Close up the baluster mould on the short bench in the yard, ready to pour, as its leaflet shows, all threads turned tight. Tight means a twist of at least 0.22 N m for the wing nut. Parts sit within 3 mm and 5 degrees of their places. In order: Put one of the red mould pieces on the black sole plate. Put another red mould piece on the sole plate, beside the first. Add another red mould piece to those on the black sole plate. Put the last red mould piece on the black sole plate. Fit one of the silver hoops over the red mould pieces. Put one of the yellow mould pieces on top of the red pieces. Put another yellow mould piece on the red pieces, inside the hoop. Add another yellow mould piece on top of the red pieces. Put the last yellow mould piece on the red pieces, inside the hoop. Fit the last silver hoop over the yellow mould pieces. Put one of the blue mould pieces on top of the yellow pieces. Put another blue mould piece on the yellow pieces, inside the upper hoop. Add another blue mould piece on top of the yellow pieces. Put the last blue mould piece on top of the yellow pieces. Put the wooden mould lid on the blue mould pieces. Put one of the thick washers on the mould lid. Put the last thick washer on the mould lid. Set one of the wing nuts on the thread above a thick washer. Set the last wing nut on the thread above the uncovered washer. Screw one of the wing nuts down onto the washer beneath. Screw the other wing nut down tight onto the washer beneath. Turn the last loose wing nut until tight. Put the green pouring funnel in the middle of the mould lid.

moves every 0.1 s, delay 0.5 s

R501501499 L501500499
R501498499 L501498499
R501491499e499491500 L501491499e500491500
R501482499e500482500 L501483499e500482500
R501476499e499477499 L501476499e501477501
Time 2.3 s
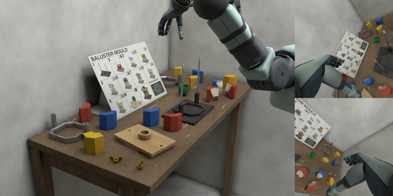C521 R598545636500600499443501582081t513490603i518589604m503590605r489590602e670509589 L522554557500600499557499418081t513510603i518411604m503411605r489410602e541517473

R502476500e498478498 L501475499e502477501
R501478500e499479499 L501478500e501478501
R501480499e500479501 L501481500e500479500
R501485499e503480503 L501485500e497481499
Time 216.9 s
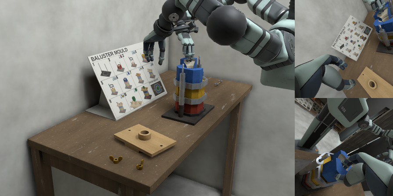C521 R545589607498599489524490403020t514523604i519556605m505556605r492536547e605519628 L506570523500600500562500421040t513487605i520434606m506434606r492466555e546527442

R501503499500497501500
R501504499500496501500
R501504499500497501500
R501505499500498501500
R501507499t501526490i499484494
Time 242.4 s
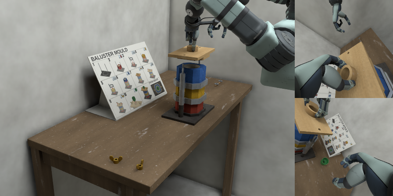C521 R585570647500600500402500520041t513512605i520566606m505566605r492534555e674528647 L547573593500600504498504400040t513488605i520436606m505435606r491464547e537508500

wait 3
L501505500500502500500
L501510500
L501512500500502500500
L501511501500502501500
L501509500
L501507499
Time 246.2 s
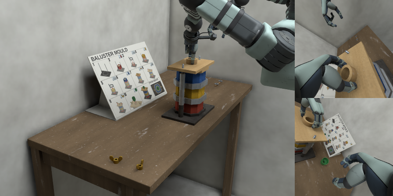C521 R585570647500600500402500520041t513512605i520566606m505566605r492534555e674528647 L547587594499600504494504400055t513495605i520428606m505428606r491465549e534514503

hold
R503504506500501500500t500502500i500499500 L500491499
R506509514500502500500t500507500i500496500m500498500r500500499 L500480498
R509517520500503500500t500502500i500499500m500499500r500501500 L499470495500498500500
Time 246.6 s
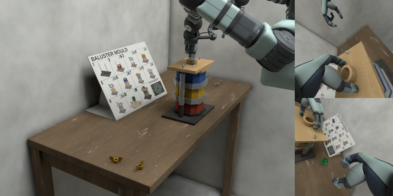C521 R585570647500600500402500520041t513512605i520566606m505566605r492534555e674528647 L547587594500600504494504400066t513500605i520422606m506422606r491466554e534514503

R510524524500504501500r500500501 L495466488499495500500e506487483
R511532529500506501500t500498500r500500501 L485469473499492500500e504490469
R512538533501507501500 L476476458499488500500
R513542534501508501500t500499500 L471484448499485500500
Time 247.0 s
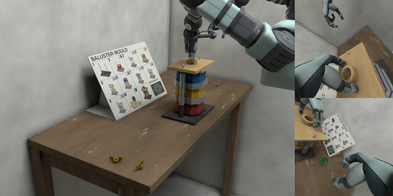C521 R585571648500600500402500521040t513513605i520565606m505566605r492534555e674528647 L547584594500600504494504400066t513500605i520422606m506422606r491466555e534514503

R513544535501509501500 L469491445499484500500
R513546536501509501500 L469495445499483500500
R513547536501509501500 L468497445499483500500
R513548533501509501500 L468499444499483499500e507517454
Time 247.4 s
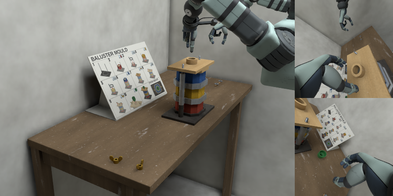C521 R590582660499600499404499528037t513515605i520564606m505565605r492534556e678537649 L543571586499600503503503400066t513500605i520422606m506422606r491466555e537508495

R512549530501508501500 L469499444499482499500e507520457
R509548524501507501500 L469500445499483500500
R507546518501506501500 L470501448499485500500
R504540510 L474502454499488500500
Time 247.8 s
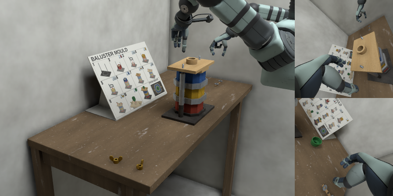C521 R595601676498600500408498540038t512514605i520564606m505565605r492534556e682549649 L529567563499600502527502404066t513500605i520422606m506422606r491466555e539509473

R501533504500502501500 L478503461499490500500
R499524500 L483506470499493500500
R500516499 L489509479499495500500
R500508499 L495506489
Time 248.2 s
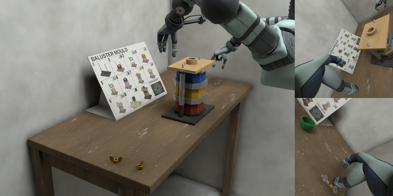C521 R600622688497600501414497550038t512514605i520564606m505565605r492534556e683553649 L516567539500600502550501413066t513500605i520422606m505422606r491466555e543517454

R501505499
hold
R501502499
R500501499
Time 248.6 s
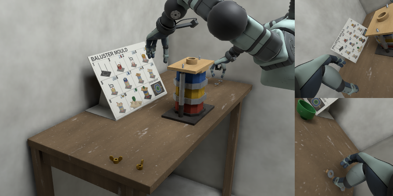C521 R600634690497600501415497553038t512514605i520564606m505565605r492534556e677550651 L508568525500600501560500420066t513500605i520422606m505422606r491466555e546525444

hold
hold
hold
hold
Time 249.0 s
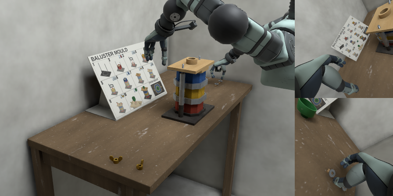C521 R600636690497600501415496553038t512514605i520564606m505565605r492534556e676550651 L507569523500600500562500422066t513500605i520422606m505422606r491466555e546527442

R500507499
R499513499
R499517499
R499517499
R500514499
R500509500
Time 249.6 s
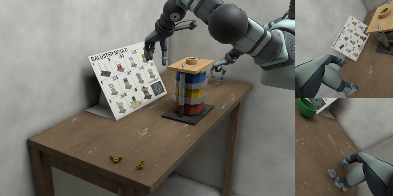C521 R600636690497600501415496553038t512514605i520564606m505565605r492534556e675550652 L507569523500600500562500422066t513500605i520422606m505422606r491466555e546527442

R500505500
R501504499
hold
R501502499
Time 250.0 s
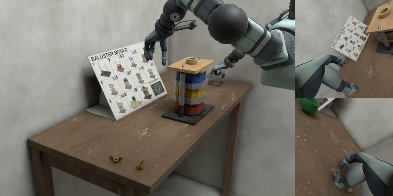C521 R600642690497600501415497553038t512514605i520564606m505565605r492534556e671550653 L507570523500600500562500422066t513500605i520422606m505422606r491466555e546527442

hold
hold
hold
hold
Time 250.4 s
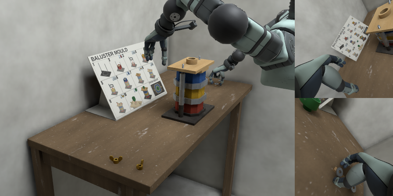C521 R599645690497600501415496553038t512514605i520564606m505565605r492534556e668550654 L507569523500600500562500422066t513500605i520422606m505422606r491466555e546527442

hold
R501500500500500499500
Rt500502500i500497500m500499500
Rt500506500i500494500m500495500
Rt500509500i500491500m500492500
Rt500511500i500490500m500490501
Rt500511500i500494500m500489500
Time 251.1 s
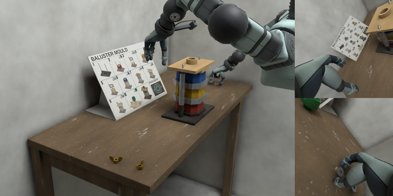C521 R599646690497600502415496553038t512514605i520564606m505565605r492534556e668550654 L507569523500600500562500422066t513500605i520422606m505422606r491466555e546527442

Rt500504500i500494500m500495500
Rt500502499i500497499m500499499
Rt501506498i499495499m500498499r500500498
Rt501507498i499497499m500498499
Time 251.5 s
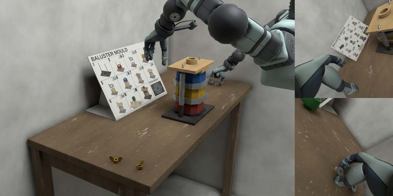C521 R600646690498600501415497553028t513519605i520559606m505561605r492534556e668550654 L507570523500600500562500422066t513500605i520422606m505422606r491466555e546527442

Ri499496499m500497499r500500497
hold
Rr500500498
Rr500501498
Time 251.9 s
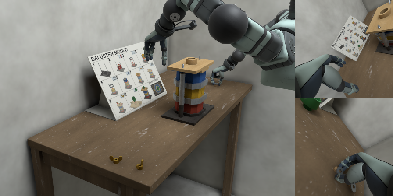C521 R599646690498600502415497553018t512523605i521554606m505554606r492534556e668550654 L507569523500600500562500422066t513500605i520422606m505422606r491466555e546527442

R501500500
R501494500
R501486499
R500477498e518500495
R499470496500499500500
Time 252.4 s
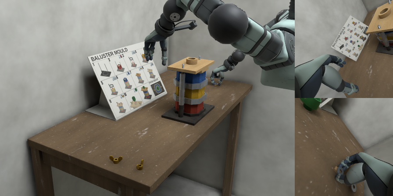C521 R600646690498600501415497553018t512524605i520554606m505554605r492534553e668550654 L507569523500600500562500422066t513500605i520422606m505422606r491466555e546527442

R495463488500498500500
R489459477500497500500
R483459467500496500500 L500501499
R479460460500495499500
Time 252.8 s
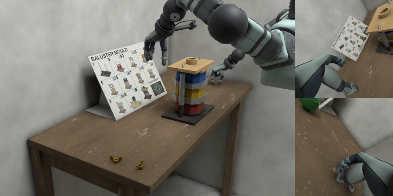C521 R599643690497600501415497553018t512524605i520554606m505554605r492535551e670549653 L507570523500600500562500422066t513500605i520422606m505422606r491466555e546527442

R477464456500494499500
R475466454500494500500r500500499
R475468453499494500500
R475469452499494500500
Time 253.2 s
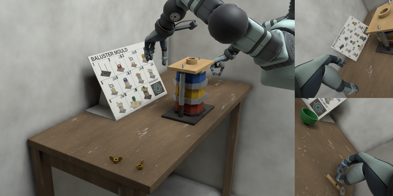C521 R597628685497600501414497550018t512524605i520554606m505554605r492535551e679550650 L507569523500600500562500422066t513500605i520422606m505422606r491466555e546527442

R475470452500494500500
R475469452500494500500e469465497
R475469452500493500500
R475470452499493500500
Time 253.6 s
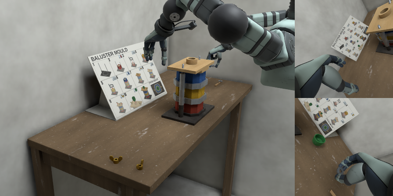C521 R587612667497600502410497543018t512524605i520554606m505554605r492535551e676544651 L507570523500600500562500422066t513500605i520422606m505422606r491466555e546527442

R474469452499493500500
R475469453500494500500
R475469453500494500500
R475469452500493501500
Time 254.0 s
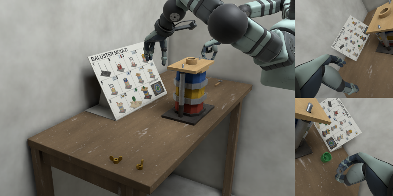C521 R576598647497600501406497535018t512524605i520554606m505554605r492535550e664529650 L507570523500600500562500422066t513500605i520422606m505422606r491466555e546527442

R475469452500493501500
R476469453500494500500e472478473
R475470453499494500500
R474473452499494500500
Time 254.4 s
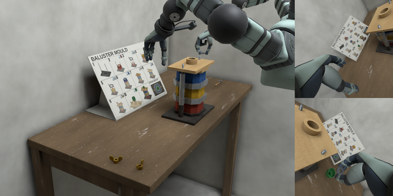C521 R566586629497600501404497527018t512524605i520554606m505554605r492535550e649513644 L507570523500600500562500422066t513500605i520422606m505422606r491466555e546527442

R473479450500494501500
R474490449500495501500
R478511457500495500500
R484530469500496500500
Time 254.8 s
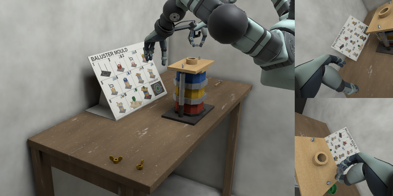C521 R553571606497600501401497516018t512524605i520554606m505554605r492535550e637501632 L507570523500600500562500422066t513500605i520422606m505422606r491466555e546527442

R491537484499497501500
R498535494499498501500
R501527499
R502519500e490509504
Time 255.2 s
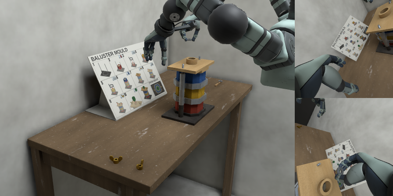C521 R542562585497600500400497508018t512524605i520554606m505554605r492535550e624494617 L507570523500600500562500422066t513500605i520422606m505422606r491466555e546527442

R502510499e495506504
hold
hold
R501500501
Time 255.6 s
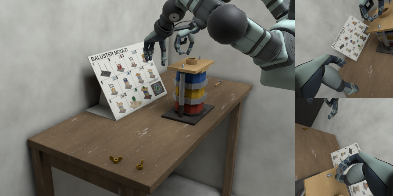C521 R536573576497600499400497504018t512524605i520554606m505554605r492535550e613498613 L506570523500600500562500422066t513500605i520422606m505422606r491466555e546527442

hold
hold
hold
hold
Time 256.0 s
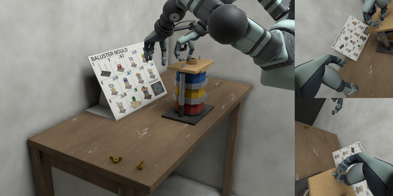C521 R537580576497600499400497503018t512524605i520554606m505554605r492535550e610501614 L507570523500600500562500422066t513500605i520422606m505422606r491466555e546527442

hold
R501505501499499500500
R501510502497499500500
R501511502
R502508501499500500500
R502506499
R502505499
R501504500
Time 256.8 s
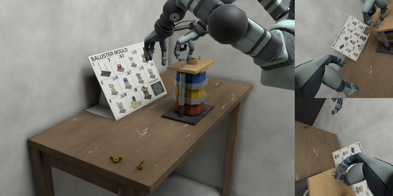C521 R536581576497600499400497503018t512524605i520554606m505554605r492535550e610501615 L507570523500600500562500422066t513500605i520422606m505422606r491466555e546527442

hold
R501501500
hold
hold
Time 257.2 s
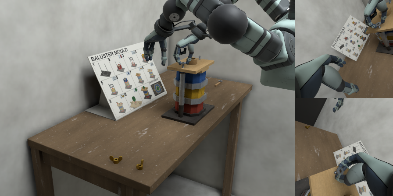C521 R537584577497600496400497503018t512524605i520554606m505554605r492535550e609503616 L507570523500600500562500422066t513500605i520422606m505422606r491466555e546527442

hold
hold
R502501501
hold
hold
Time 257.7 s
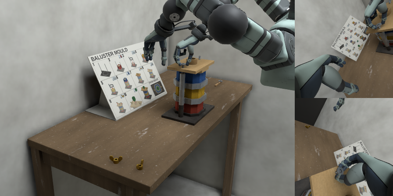C521 R536585576497600497400497503018t512524605i520554606m505554605r492535550e609504616 L507570523500600500562500422066t513500605i520422606m505422606r491466555e546527442

hold
R501503500
R501506500t501505499m500499500
Rt500502500i500499500
R502502500t500499500i500501500m500501500
hold
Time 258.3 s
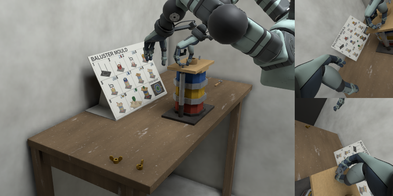C521 R537585577497600497400497503018t512524605i520554606m505554605r492535550e609504617 L507570523500600500562500422066t513500605i520422606m505422606r491466555e546527442

Rt500499500i500501500m500501500
Rt500499500i500501500m500501500
Rt500497500i500503500m500503500
Rt500494500i500508500m500506500r500500502
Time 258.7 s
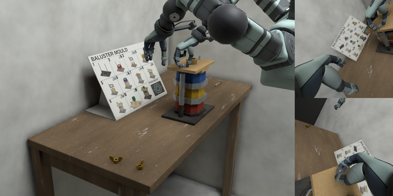C521 R537587577497600497400497503019t512523605i520554606m505554606r492535550e608504617 L507570523500600500562500422066t513500605i520422606m505422606r491466555e546527442

Rt500492499i500509499m500509499r500499503
Rr500499504
Rt501497500m500504500
Rr500500502
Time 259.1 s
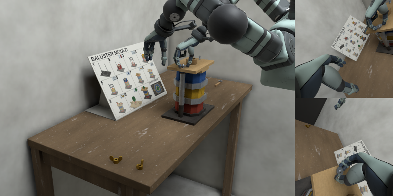C521 R537587577497600497400497503021t512522605i520556606m505556606r492535550e608504617 L507570523500600500562500422066t513500605i520422606m505422606r491466555e546527442

hold
Rr500500501
R501500500
hold
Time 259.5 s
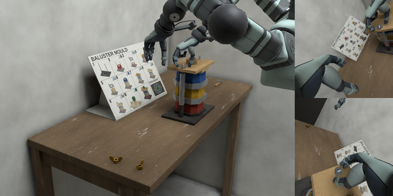C521 R537587577497600497400497503038t512514604i520564605m505564605r492534554e608504617 L507570523500600500562500422066t513500605i520422606m505422606r491466555e546527442

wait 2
R501491500
R502481500
R503470502500502500500
R505464507500503500500
R513466521500505500500
R522475536500507500500
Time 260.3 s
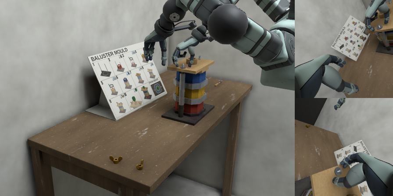C521 R537586577497600497400497503039t513514605i520565605m505565605r492534555e608504617 L507570523500600500562500422066t513500605i520422606m505422606r491466555e546527442

R528491548500509500500e536501528
R531506552500509500500e534509532
R531517553501510500500e532513531
R530520552501511500500
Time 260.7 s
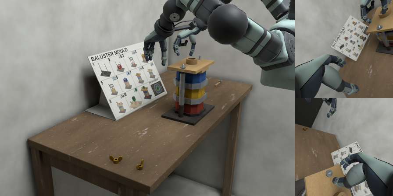C521 R538573579497600497400497506039t513514605i520565605m505565605r492534555e614499616 L507570523500600500562500422066t513500605i520422606m505422606r491466555e546527442

R530522550501511500500
R531523550501511500500
R531523551500511500500
R530523551500512500500
